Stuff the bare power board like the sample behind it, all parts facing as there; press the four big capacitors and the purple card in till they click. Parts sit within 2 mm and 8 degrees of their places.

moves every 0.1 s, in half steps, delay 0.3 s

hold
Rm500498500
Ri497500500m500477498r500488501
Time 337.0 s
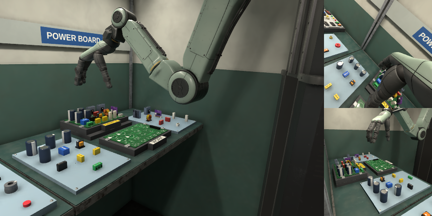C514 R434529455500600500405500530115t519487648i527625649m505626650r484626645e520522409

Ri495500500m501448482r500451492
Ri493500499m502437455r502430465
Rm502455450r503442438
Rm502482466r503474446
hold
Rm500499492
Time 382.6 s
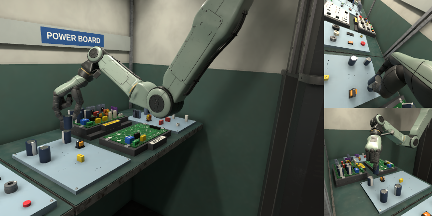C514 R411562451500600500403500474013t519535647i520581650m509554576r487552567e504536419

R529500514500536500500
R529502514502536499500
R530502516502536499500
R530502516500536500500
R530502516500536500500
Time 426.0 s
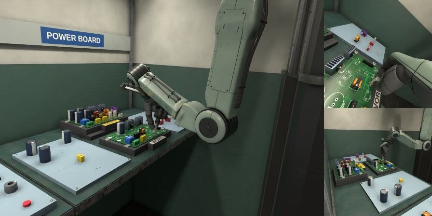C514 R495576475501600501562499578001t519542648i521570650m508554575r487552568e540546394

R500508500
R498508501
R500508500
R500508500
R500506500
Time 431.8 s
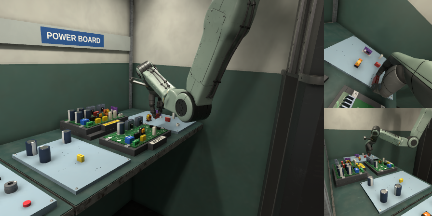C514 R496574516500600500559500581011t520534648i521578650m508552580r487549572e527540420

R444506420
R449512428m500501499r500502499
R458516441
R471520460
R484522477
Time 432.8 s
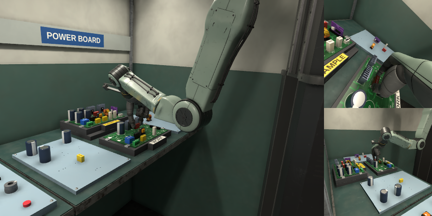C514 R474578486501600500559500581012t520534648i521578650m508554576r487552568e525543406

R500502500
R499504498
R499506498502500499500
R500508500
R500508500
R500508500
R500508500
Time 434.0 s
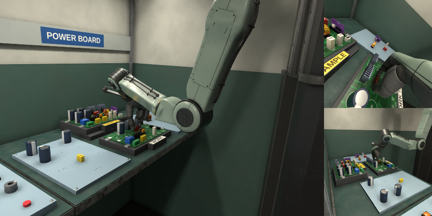C514 R474582485501600501559499581012t519535648i521578650m508554576r487552568e525543406

Rt500499500i500500499
Ri500501500
Rt500499500
Rt500499500
Rt500497500i499502500
Rt500497500i499503500
Rm500500501r500500501
Rm500499506r500498505
R500496500t500499500m500498509r500499506
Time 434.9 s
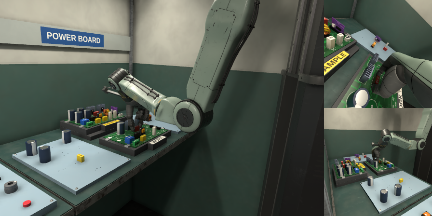C514 R474582485501600500559499581016t519532648i520580650m508554576r487552568e525543406

R500474500m500499509r500499506
R497450499m500498505r500499506
R484438494500494500500m500500503r500498505
R464436486500486500500t500498500i500502500m499500503r500498504
R437446475500478500500t500495500i499504500
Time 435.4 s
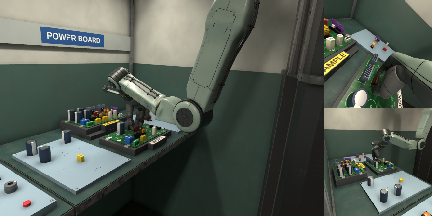C514 R474579485501600501559499581019t519529648i520583650m508552585r487551574e525543406

R415458466500472500500i500504500m500501502
R404474461498472501500
R400488459498472501500
R400498459500470500500
R400502459498470501500
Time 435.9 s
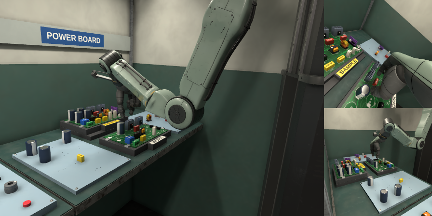C514 R461564480501600501545499589025t519525648i520587650m508552589r487548580e517541408

R398508460498472501500
R398514460498472501500
R401518460499472503500
R404522461499472503500
R415524466499470503500
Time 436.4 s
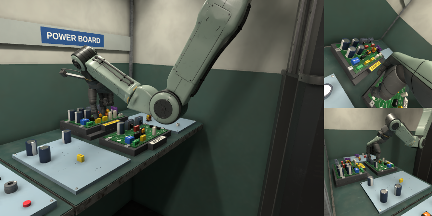C514 R433563469501600501519499598027t519524648i520588650m508552590r487548580e505536407

R431526472499472503500
R454526482499476503500
R474524491499482503500
R488514496499490503500
hold
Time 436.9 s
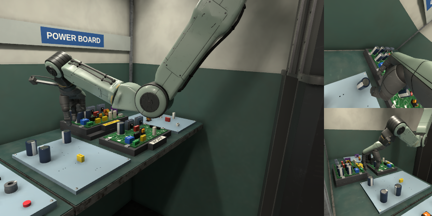C514 R408569458501600500492500600027t519524648i520588650m508552590r487548580e495532405

hold
hold
R500520500500502500500
R500538500500504500500t501502500i500498500
R500538500t500506500i500495500
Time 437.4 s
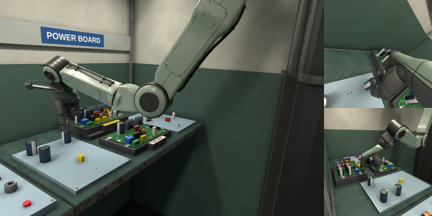C514 R405572457500600500483500599027t519524648i520588650m508552590r487548580e495532404

R500526500t500505500i500495500
R502514499t500504500i500495500
Rt500503500i500495500
Rt500503500i500495500
Rt500499500i500499500
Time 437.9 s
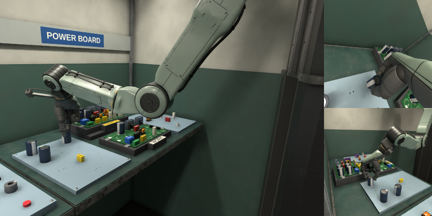C514 R404580457500600500485500599020t519529648i520584650m508552590r487548580e496532404

Rt502518495i503480494m500500498r500500498
Rt504538486i507462484m500499496r500500496
Rt507552475i511451473
Rm500500496r500500496
R500496500t507551475i510451473m500500496r500500497
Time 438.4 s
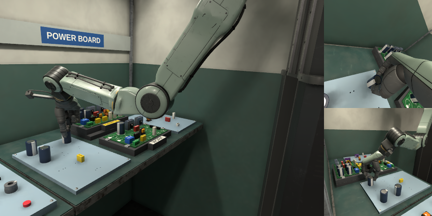C514 R405580457500600500485500599015t520531648i520579650m508552588r487548578e496532404

R500476500i511449473m500500496r500500497
R503456501t507548476i511448472m500500496r500501497
R522452504
R549460508t507547477m500500496r500501497
R572472514
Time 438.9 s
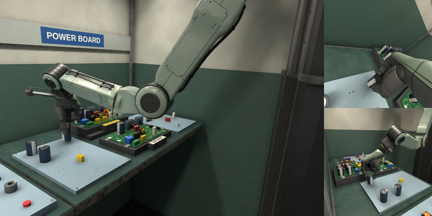C514 R405577457500600500485500599012t519535647i520581650m508552582r487548573e496532404

R586482517i511447471m500501497r500501497
R590490516500498500500
R590496516
R592502515m500501499r500502499
R590506516
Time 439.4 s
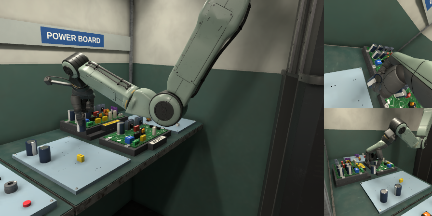C514 R422568460499600500485499599012t519536647i520581650m508553577r487550568e506537403

R578510515
R564514513
R542520508
R524520503500498500500
R510514501
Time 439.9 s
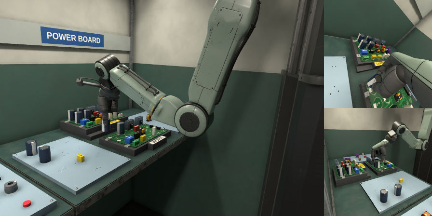C514 R445569464499600500484499599013t519536647i520582650m508554576r487552567e525544400

R503504501
hold
hold
R501500497502502499500
R501502494503502501500
R501506494
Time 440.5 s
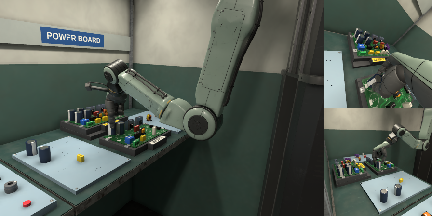C514 R450573465499600500483499599013t519536647i520582650m508554576r487552567e531545397

R501508497503500501500
R500510500
R500510500
R502514499
R502518499
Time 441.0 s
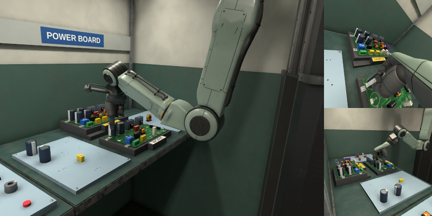C514 R450574464499600502484497599013t519536647i520582650m508554576r487552567e533545397

R502520499
R502524499
R502526499t507545478
R502526499t507546477i511446473
R503530501
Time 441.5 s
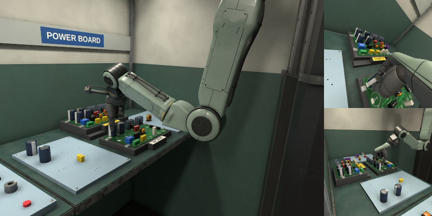C514 R450575464498600503484497599012t519536647i520582649m508554576r487552567e533545396

R504530499
R498502501500500500500
R499500503499500498500
hold
hold
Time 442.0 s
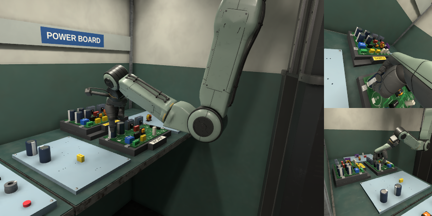C514 R450576464497600504484496599012t520538647i520583649m508554576r487552567e534546396

hold
hold
R498500501
hold
hold
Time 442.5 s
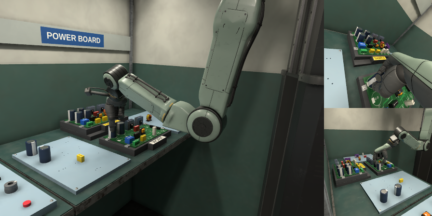C514 R450576464498600503484497599012t520538647i520584649m508554576r487552567e534546396

hold
hold
R500500500
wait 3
Rt504531487i507461486
Rt501508498i502490498
Rt500499500i500501500
hold
Ri500501500
Rt500500499
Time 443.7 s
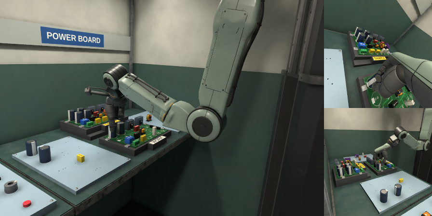C514 R450576464498600503484496599013t520536647i520584650m508554576r487552567e534546396

R500494500t500498500i500502500
R501472502497500499500t500498500
R492454498497496499500i500502500
R468458485499482498500t500497501i500501500m500499503r500499503
R446470469499472498500t500492501i500502500m500499508r500498506
R425482456500468500500t500492501m500498509r500499506
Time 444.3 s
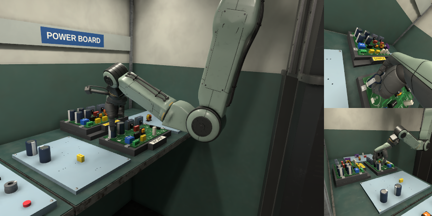C514 R451573464498600502484497599018t520534647i520588650m508554576r487552567e533546396

R414490451500466500500i500501500m499499508r500499507
R412494451499466498500i500499500m499500506r500499506
R412498451497466499500t500499501i500498500r500498505
R412500451498466501500m500501502
R411502449498466501500
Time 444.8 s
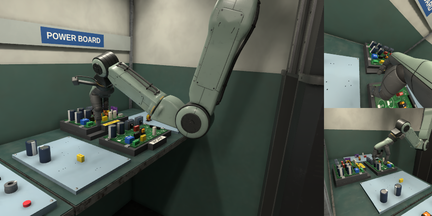C514 R435566455499600502460498592026t520526648i520590650m508552585r487550574e524544398

R409506450498466501500r500500501
R412508451498466501500m500500501
R412510451498466501500
R416514453499468503500
R426516458499468503500
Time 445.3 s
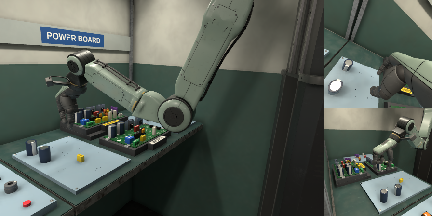C514 R410566441500600501433500574027t520525649i520589650m508552589r487548579e511540400

R442518467498466501500
R461520478498466501500
R478518488499470503500
R493512497499484503500
hold
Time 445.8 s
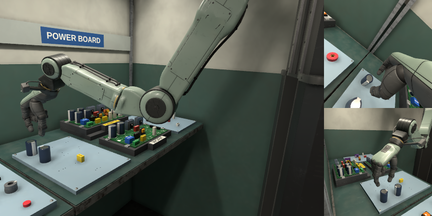C514 R389570429501600500413500549026t520525649i520589650m508552590r487548580e498534400

R500500500500500500500
hold
hold
R498520501500498500500
R498538501t500502500
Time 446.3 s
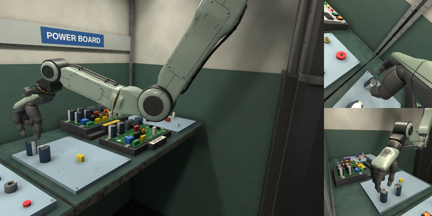C514 R386572427500600500407500536026t520525649i520588650m508552590r487548580e497533401

R500538500t500506500i500496500
R500526500
R500514500t500505500i500496500
Rt500505500i500496500
Rt500501500i500496500
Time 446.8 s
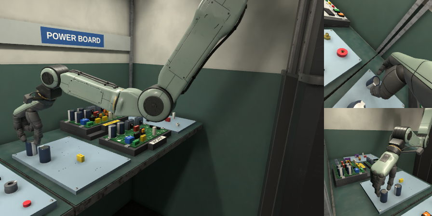C514 R385578427500600500406500535024t520527649i520588650m508552590r487548580e498534401

Rt500499500i500496500
Rt500509498i501492499r500500499
Rt503532489i504473491m500500497r500500497
Rt506549478i508457480m500500496r500500496
Rt507552473i510451474r500500496
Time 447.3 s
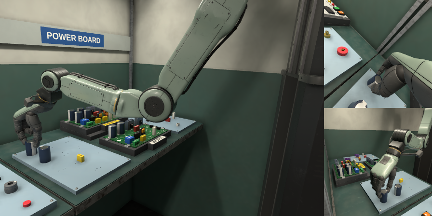C514 R385580427500600500406500535017t520531649i520582650m508552590r487548580e498534401

R500496500i510450474m500500496r500500497
R500476500t507551474m500500496r500500497
R501454502500502500500t507549475i510448473m500500496r500500497
R513438508500516500500m500500496r500501497
R529432514500530500500t507547476i511446472m500500496r500501497
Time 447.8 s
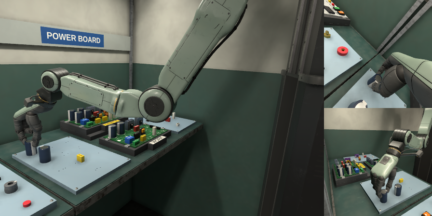C514 R385580427500600500406500535011t520537648i520582650m508552585r487549575e498534401

R549436523500536500500
R567442532500536500500m500501497r500501497
R580452540500536500500
R587462543499538498500
R587470543499538498500m500501499r500502499
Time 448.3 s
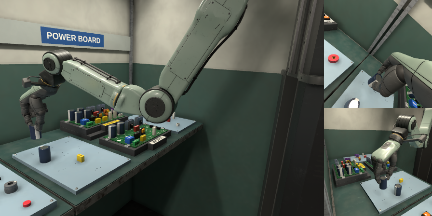C514 R391564431499600500415499552011t520538648i520584650m508552579r487550570e499535400

R588474542501538497500
R589482544501538497500
R591486545501536497500
R592492547501536497500
R593496546501538497500
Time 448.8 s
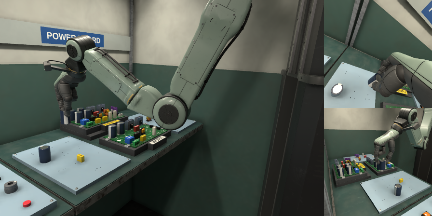C514 R415554442498600500438499579011t520538648i520584650m508554576r487552567e510539400

R593502546502538499500
R591510545502538499500
R589518544499538498500
R588526542499538498500
R583542541501538497500
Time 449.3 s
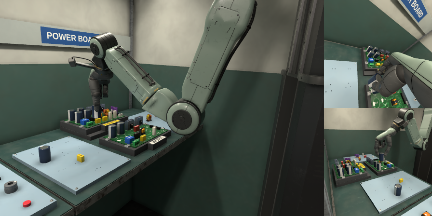C514 R440552455498600501469499595011t520538648i520584650m508554576r487552567e520543400

R573554538502538499500
R557560527502538499500
R536560517501536497500
R516552509501536497500
R505536504502534499500
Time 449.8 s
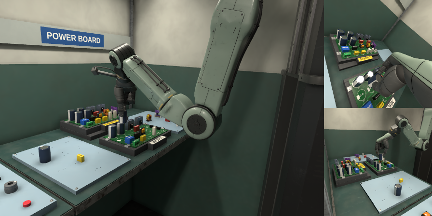C514 R463561466498600500505500600011t520538648i520584650m508554576r487552567e532545398

R500518500502522499500
hold
R502500499
hold
hold
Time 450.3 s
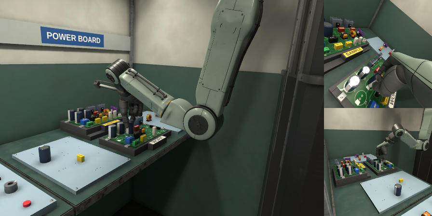C514 R468573469500600501535499594011t520538648i520584650m508554576r487552567e532545398

R498502497502496499500
R498504494503492498500
R499506496
R499508498
R499510498
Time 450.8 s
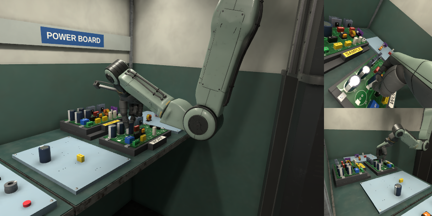C514 R468573468500600502534498594011t520538648i520584650m508554576r487552567e532545397

R501512497
R502514499t506545477
R502516499
R502518499
R502520499
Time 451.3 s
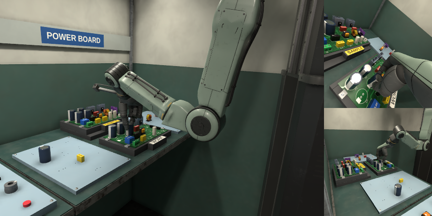C514 R468575468500600503532497595011t520539647i520585649m508554576r487552567e533545397

R502522499
R503522498
R503526498t507547475i511447475
R503530498
R499502503500500500500
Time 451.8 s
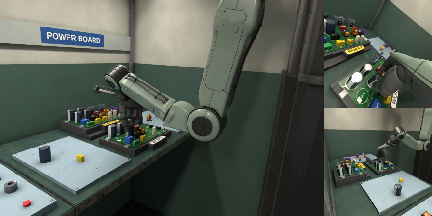C514 R467576468500600504532496595011t520539647i520585649m508554576r487552567e534546396

R499500503497500499500
hold
hold
R501502502500500500500
hold
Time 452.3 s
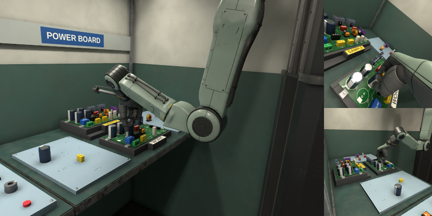C514 R467576468500600504532496595011t520540647i520586649m508554576r487552567e534546396

R498500501
hold
hold
hold
R500500500
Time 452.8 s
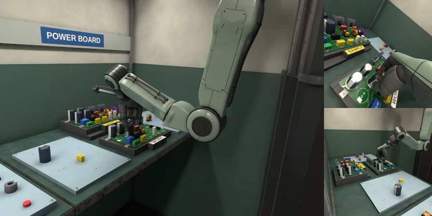C514 R467576467500600504532496595011t520540647i520586649m508554576r487552567e534546396

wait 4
Rt503525491i505470492
Rt500499500i500499500
Ri500501500
hold
Rt500501500i500501500
Rt500500499
R500488500t500498500i500502500
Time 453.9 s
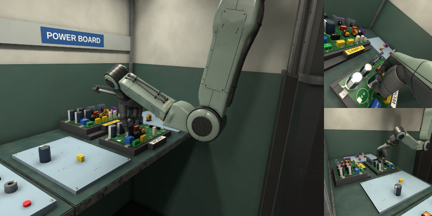C514 R467576468500600504532496595014t520537648i519588650m508554576r487552567e534546396

R503466501499500498500
R493450493499498498500t500499500
R473450477500494500500t500496500m500499505r500498504
R451462463500490500500t499490501i500502500m500500507r500497508
R434474448497486499500m500500507r500497508
R424486440497484499500t500493501i500501500m500500507r500499506
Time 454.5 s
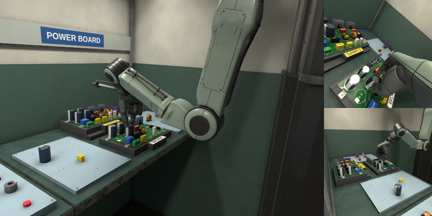C514 R467569467501600503531497595017t520536647i519590650m508554576r487552567e532545397

R423492439498484501500i500499500m500499506r500499504
R423498439498484501500i500498500m500499505r500500503
R423502439498484501500i500497500m500500502
R423504439497484499500i500497500m500500501r500500501
R423506439497484499500
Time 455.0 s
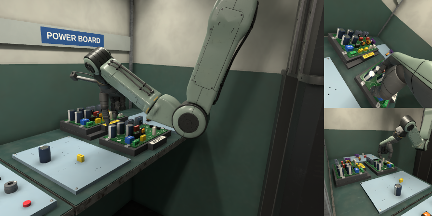C514 R449563453500600503519497598028t520525649i519592650m508553587r487549577e522543397

R423508439498484501500
R423512439497484502500
R423514439497484502500
R423516439498484501500
R429518444498484501500
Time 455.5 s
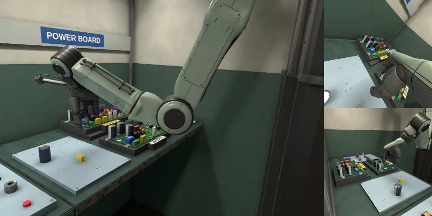C514 R428564435501600502504498600026t520525649i520589650m508552589r487548579e509540394

R440520454498484501500
R455522465498486501500
R471522478498488501500
R486516490499492503500
hold
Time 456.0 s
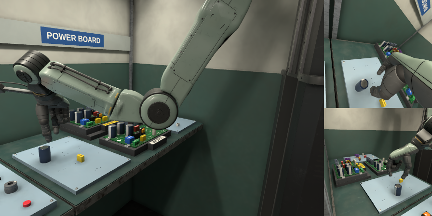C514 R408569419501600501489499599026t520525649i520588650m508552589r487548579e498535389

R500502500
R500500500498500501500
hold
R501500502
hold
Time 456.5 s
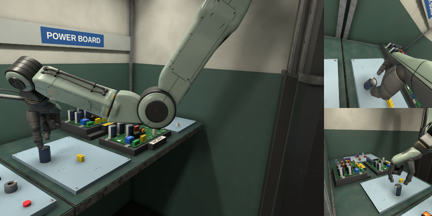C514 R403572416500600501483499598026t520525649i520588650m508552589r487548579e497534388

hold
R501500502
hold
hold
hold
R500518500
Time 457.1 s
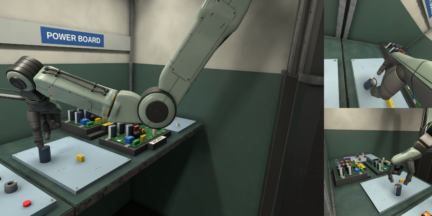C514 R404572416500600500483500598026t520525649i520588650m508552589r487548579e497534388

R498536501500498500500t500501500
R498538501t500504500i500496500
R500526500
R500514500t500504500i500496500
Rt499504500i500496500
Ri500496500
